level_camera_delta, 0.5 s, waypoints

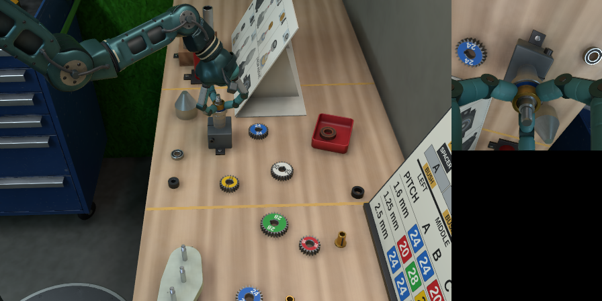R -37 755 954, 0 100 0, -99 0 12, 23, tips 0 -20 135, 17 10 135, -17 10 135. Base. Camera 858, -2 68 73, 100 3 0

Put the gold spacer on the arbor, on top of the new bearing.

R499490499500500500506t500496500i502501500m498501500 B499500500
